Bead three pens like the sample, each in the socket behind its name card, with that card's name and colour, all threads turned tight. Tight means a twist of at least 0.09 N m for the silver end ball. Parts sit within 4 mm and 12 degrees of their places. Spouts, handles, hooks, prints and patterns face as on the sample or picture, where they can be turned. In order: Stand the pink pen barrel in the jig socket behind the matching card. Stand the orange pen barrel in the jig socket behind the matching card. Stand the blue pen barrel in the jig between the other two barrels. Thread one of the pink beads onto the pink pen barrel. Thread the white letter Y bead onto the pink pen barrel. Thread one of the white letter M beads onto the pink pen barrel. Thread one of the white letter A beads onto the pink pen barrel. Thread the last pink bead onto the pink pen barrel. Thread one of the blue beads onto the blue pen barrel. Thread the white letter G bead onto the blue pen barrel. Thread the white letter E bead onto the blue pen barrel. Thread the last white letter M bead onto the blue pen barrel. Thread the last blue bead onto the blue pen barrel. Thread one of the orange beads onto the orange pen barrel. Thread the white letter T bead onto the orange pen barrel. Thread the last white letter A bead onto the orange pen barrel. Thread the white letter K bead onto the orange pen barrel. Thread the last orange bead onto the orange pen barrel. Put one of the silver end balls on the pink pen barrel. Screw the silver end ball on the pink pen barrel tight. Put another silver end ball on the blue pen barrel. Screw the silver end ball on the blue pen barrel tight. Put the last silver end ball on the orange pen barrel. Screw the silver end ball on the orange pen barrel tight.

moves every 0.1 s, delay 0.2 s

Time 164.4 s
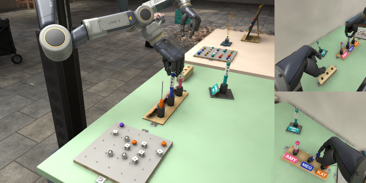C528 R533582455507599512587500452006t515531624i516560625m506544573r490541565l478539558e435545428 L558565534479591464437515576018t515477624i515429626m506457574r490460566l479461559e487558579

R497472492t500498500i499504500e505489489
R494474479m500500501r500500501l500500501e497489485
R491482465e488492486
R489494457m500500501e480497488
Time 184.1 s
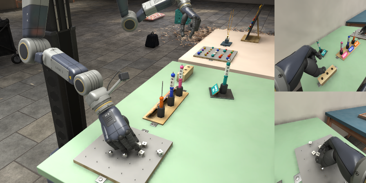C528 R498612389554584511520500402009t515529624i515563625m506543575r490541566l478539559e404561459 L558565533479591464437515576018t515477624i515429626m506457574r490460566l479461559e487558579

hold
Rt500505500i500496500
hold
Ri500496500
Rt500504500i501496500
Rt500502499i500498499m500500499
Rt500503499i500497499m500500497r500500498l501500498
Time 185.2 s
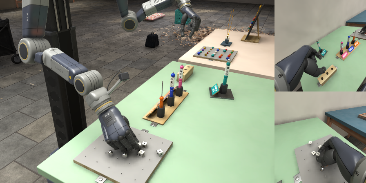C528 R498612389554584511520500402002t515534624i516559626m506543572r490541564l479539558e404561458 L558565533479591464437515576018t515477624i515429626m506457574r490460566l479461559e487558579

Rm500500498l500501499
hold
hold
R499500500
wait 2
R499496500
R499492500
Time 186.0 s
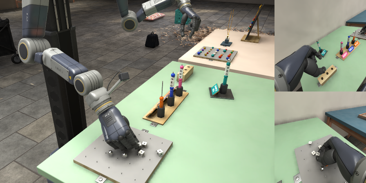C528 R498612389554584511520500402002t515534625i516559626m507544569r490541562l479540555e404561458 L558564533479591464437515576018t515477624i515429626m506457574r490460566l479461559e487558579

R499488500499499502500
R499485501497497504500
R500482501494495507500e497498492
R501481501491493510500e497497487
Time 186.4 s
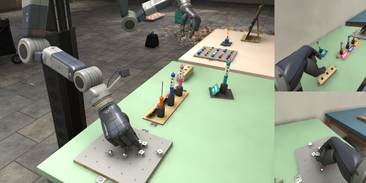C528 R498608389552585510521499402002t515534625i516559626m507544569r490541562l479540555e404561458 L558565533479591464437515576018t515477624i515429626m506457574r490460566l479461559e487558580

R501480501490492512500e498496485
R501481501490491513500e499496484
R501481502490491512500e499495482
R501481501489491512500
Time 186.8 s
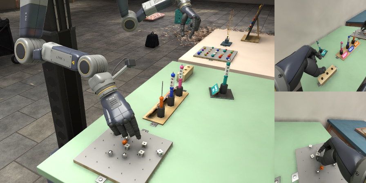C528 R498600389537593503532490406002t515534625i516559626m507544569r490541562l479540555e403560454 L558564533479591464437515576018t515477624i515429626m506457574r490460566l479461559e487558579

R499483497489491512500
R498486494490491512500
R496490489490491512500
R495494486490491512500
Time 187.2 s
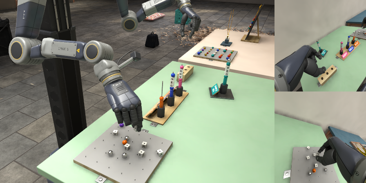C528 R498593388520598492547483413002t515534625i516559626m507544569r490541562l479540555e403558447 L558565533479591464437515576018t515477624i515429626m506457574r490460566l479461559e487558579

R493498485490492512500
R494500486490492512500e499491481
R494502486490492512500e499491482
R493504486490491512500e499491485
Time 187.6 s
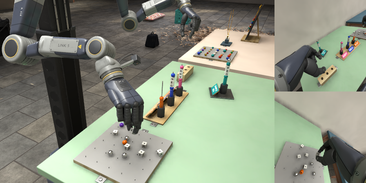C528 R495591380502597476563480425002t515534625i516559626m507544569r490541562l479540555e402554436 L558565533479591464437515576018t515477624i515429626m506457574r490460566l479461559e487558579

R493505486489491512500e500492487
R494506486489491512500t502505499m500500499r500501499
R495509489490491512500
R496512491490492512500
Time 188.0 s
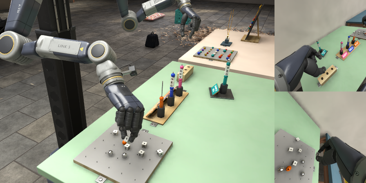C528 R492593374490592462574482435002t515534625i516559626m507544569r490541561l479540555e401551432 L558564533479591464437515576018t515477624i515429626m506457574r490460566l479461559e487558579

R497515495489492512500
R498517499489491512500
R500519502490491512500
R500519503490492512500
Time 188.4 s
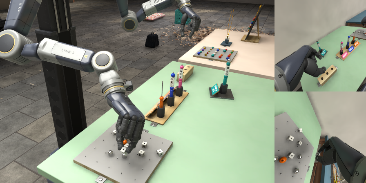C528 R491600370479580444586488450002t516534625i516559626m507544568r490541561l479540555e403549429 L558564533479591464437515576018t515477624i515429626m506457574r490460566l479461559e487558579

R500519502490492512500t500504498
R500518502490492512500e509498496
R499516502493494508500e507498496
R499513501497497504500e505500499
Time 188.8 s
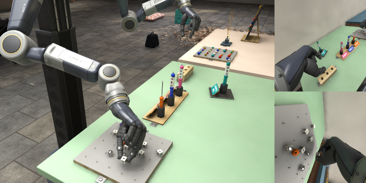C528 R491607370473568432592497461002t516534624i516559626m507544568r490541561l479540555e405550429 L558564533479591464437515576018t515477624i515429626m506457574r490460566l479461559e487558579

R499509501499499501500
R499505501
hold
hold
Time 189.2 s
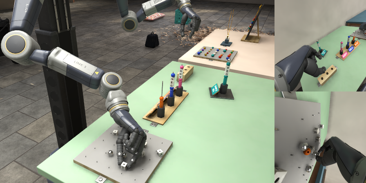C528 R491612370473563427594500465003t516534624i516559626m507544568r490541561l479540555e408550428 L558565533479591464437515576018t515477624i515429626m506457574r490460566l479461559e487558579

R499500500
hold
hold
hold
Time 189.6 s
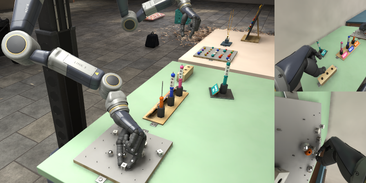C528 R491612370473563427594500465003t516534624i516559626m507544568r490541561l479540555e408550429 L558564533479591464437515576018t515477624i515429626m506457574r490460566l479461559e487558579

Rt500502500i501498499
Rt501500500i500499500
Rt500499500i500502500
Rt500497500i499503500
Rt500496500i499504500
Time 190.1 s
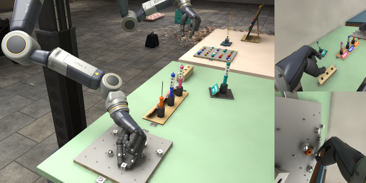C528 R491612370473563427594500465003t516533624i516559626m507544568r490541561l479540555e408550429 L558564533479591464437515576018t515477624i515429626m506457574r490460566l479461559e487558579

Rt500496500i499506500m500500502r500500501l500500501
Rt500498500m500499503r500499503l500500502
Ri500502500m500499503
Rt499500500m500500502r500499503l500500502
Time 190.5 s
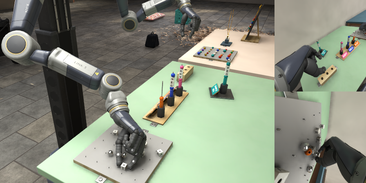C528 R491612370473563427594500465009t516529624i515563626m507544569r490541561l479540555e408550429 L558564533479591464437515576018t515477624i515429626m506457574r490460566l479461559e487558579

Rm500500502l500500502
Rm500500502r499500502
R499498500502500500500m500500502
R499497500505500498500r500500501l500499501
R499495499508500497500
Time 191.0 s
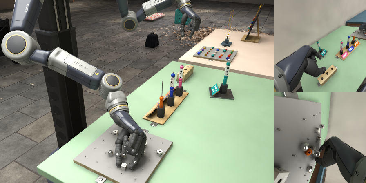C528 R491612370473563427594500465011t515528624i515565626m507543573r490540565l479540559e408550429 L558564533479591464437515576018t515477624i515429626m506457574r490460566l479461559e487558579

R498493498512500495500
R498491497515500494500
R497490496516500494500
R498491496517500493500
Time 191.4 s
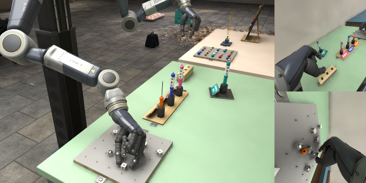C528 R491611370476572436594500465011t515528624i515565626m507543574r490540566l478539560e405548427 L558565533479591464437515576018t515477624i515429626m506457574r490460566l479461559e487558579

R498493497518500493500e492481480
R498494497518500493500e493478479
R498495498517500493500
R497496498517500493500
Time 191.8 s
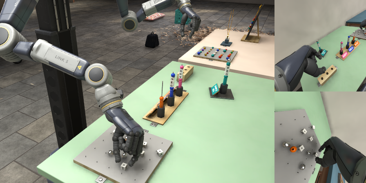C528 R490608369483588456594500465011t515528624i515565626m507543574r490540566l478539560e401542420 L558565533479591464437515576018t515477624i515429626m506457574r490460566l479461559e487558579

R497496498518500493500
R498497497518500493500
R499498497518500494500
R499498497517501494500
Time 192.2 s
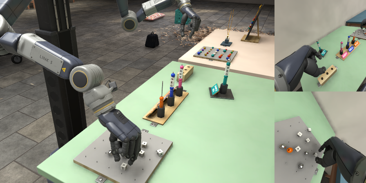C528 R490607368493598480594500465011t515528624i515565626m507543574r490540566l478539560e399533413 L558564533479591464437515576018t515477624i515429626m506457574r490460566l479461559e487558579

R499498498515501494500
R499499500512500494500
R499499500509499496500
R499499501505500498500
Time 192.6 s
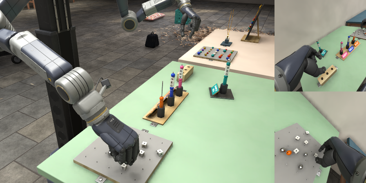C528 R490606367501600504594501465011t515528624i515565626m507543574r490540566l478539560e401531411 L558564533479591464437515576018t515477624i515429626m506457574r490460566l479461559e487558579

R500499501502500499500
hold
R499500501
hold
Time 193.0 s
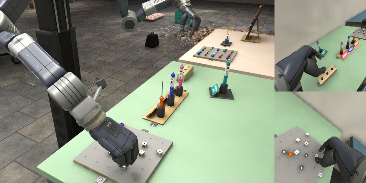C528 R490606368505599513594500465011t515528624i515565626m507543574r490540566l478539560e402532411 L558564533479591464437515576018t515477624i515429626m506457574r490460566l479461559e487558579

hold
hold
R499503501500504500500
R499508501500508500500e498500500
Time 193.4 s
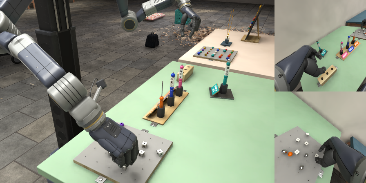C528 R490606368505599513594500465011t515528624i515565626m507543574r490540566l478539560e402533412 L558564533479591464437515576018t515477624i515429626m506457574r490460566l479461559e487558579

R499510502500507500500
R499509501
R499507501
R500504501
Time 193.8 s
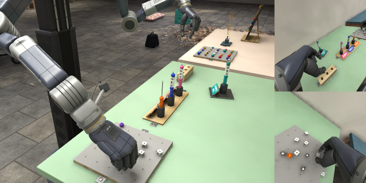C528 R489610368506599513591500457011t515528624i515565626m507543574r490540566l478539560e402533412 L558564533479591464437515576018t515477624i515429626m506457574r490460566l479461559e487558580

R500502501
hold
R499499501
hold
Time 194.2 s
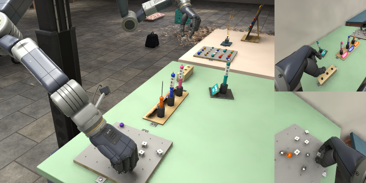C528 R490612368506599513591500458011t515528624i515565626m507543574r490540566l478539560e403534412 L558564533479591464437515576018t515477624i515429626m506457574r490460566l479461559e487558580

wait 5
Rt500505500i500493500
hold
Ri501493499
Rt500504500i501493500
Rt500502499i500496499
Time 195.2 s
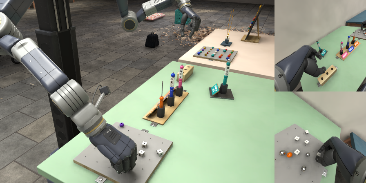C528 R490612368506599513591500458004t515532624i515560626m507543574r490540566l478539560e403534413 L558564533479591464437515576018t515477624i515429626m506457574r490460566l479461559e487558580

Rm500500499r500500499l501500499
R499499501r500500498l501500498
Ri500498499m500500498
hold
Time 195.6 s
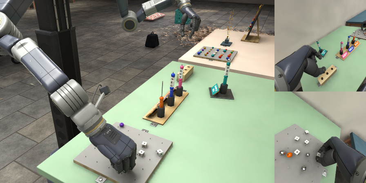C528 R490612368506599513591500458004t515532624i516558626m507543573r490540566l479539559e403534412 L558564533479591464437515576018t515477624i515429626m506457574r490460566l479461559e487558580

R500499501
hold
R500497501
R499493501
R499486502
R500476503
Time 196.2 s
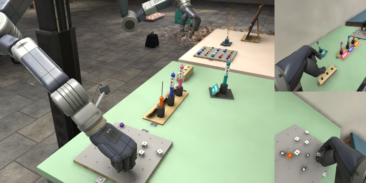C528 R490611368506599513591500458004t515532624i516558626m507543572r490540564l479539558e403534412 L558564533479591464437515576018t515477624i515429626m506457574r490460566l479461559e487558580

R504467510
R509460521500499500500e488482491
R514460531500498500500e490481491
R518466538500498500500e496485492
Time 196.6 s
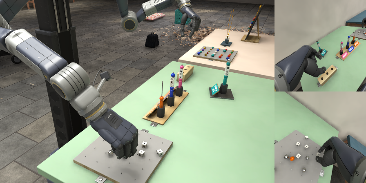C528 R491600371506599513591500458004t515532624i516558626m507543572r490540564l479539558e399531411 L558564533479591464437515576018t515477624i515429626m506457574r490460566l479461559e487558580

R520472543500498500500
R522477546
R522481547500499500500
R523484548501498500500e516501497
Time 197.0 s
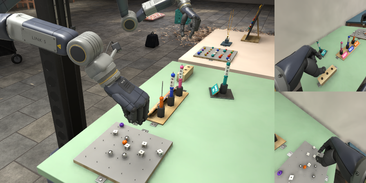C528 R499586388505599512592500460004t515532624i516558626m507543572r490540564l479539558e396524408 L558565533479591464437515576018t515477624i515429626m506457574r490460566l479461559e487558579

R523485548501498500500e520501496
R523487549500498500500e523504498
R523488549e527506500
R522489548500499500500e530506501
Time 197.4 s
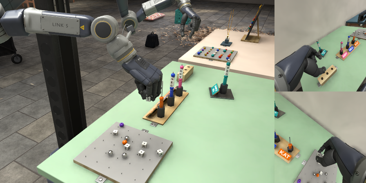C528 R509579408505599513593500463004t515532624i516558626m507543572r490540564l479539558e402525406 L558565533479591464437515576018t515477624i515429626m506457574r490460566l479461559e487558579

R519491542501498500500t501502500r500501499e528505502
R515493532e523504502
R509496521e516502501
R504498512
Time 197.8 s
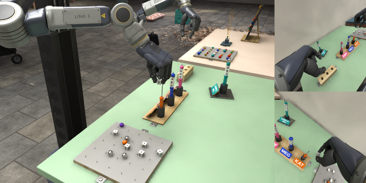C528 R518575427504599513594500465004t515532624i516558626m507543572r490540564l479539558e414527407 L558564533479591464437515576018t515477624i515429626m506457574r490460566l479461559e487558579

R501499505
R500499502
hold
hold
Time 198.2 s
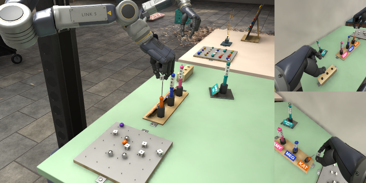C528 R520574432505599513594500465004t515532624i516558626m507543572r490541563l479539558e418528407 L558564533479591464437515576018t515477624i515429626m506457574r490460566l479461559e487558579

hold
hold
R498500499
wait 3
R501501505
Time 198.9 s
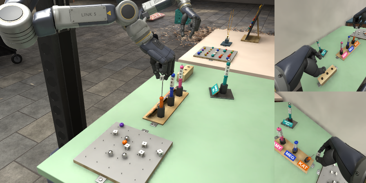C528 R520574432505599513594500465004t515532624i516558626m507543572r490541563l479539558e418528407 L558565533479591464437515576018t515477624i515429626m506457574r490460566l479461559e487558579

R502502508
R501502508499501500500
R500503505
R500504503
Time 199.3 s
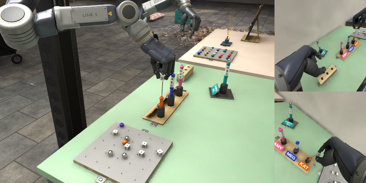C528 R521575434505599513594500465004t515532624i516558626m507543572r490541563l479539558e420529408 L558565533479591464437515576018t515477624i515429626m506457574r490460566l479461559e487558579

R499505501
R499506500
R499507500
R499510500
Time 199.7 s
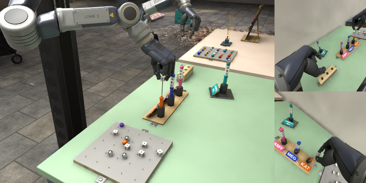C528 R521577435505599513593500464004t515532624i516558626m507543572r490541563l479539558e420530409 L558565533479591464437515576018t515477624i515429626m506457574r490460566l479461559e487558579

R499513500
R499514500
R499514501e499503503
R499513500e499503502
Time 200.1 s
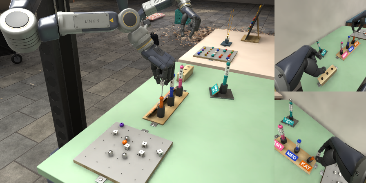C528 R521582435505599513593500464004t515532624i516558626m507543572r490541563l479539558e419533411 L558565533479591464437515576018t515477624i515429626m506457574r490460566l479461559e487558579

R499513500e499504503
R499514501e499505504
R499513500
R499509500
